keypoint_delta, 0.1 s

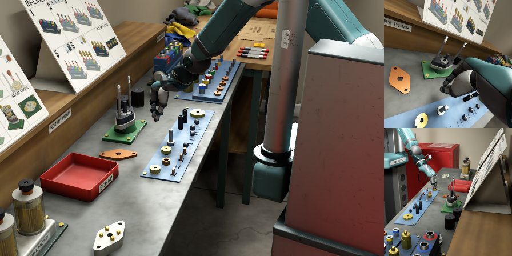R -86 570 1304, -19 98 -8, -53 -4 84, 0, tips 16 39 124, 17 55 125, 6 45 62. Base. Camera 1472, 1 42 91, 100 -3 0

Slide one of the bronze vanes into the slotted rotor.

R501500501499500500500500500t502510497i502490496m500500500 B481500496
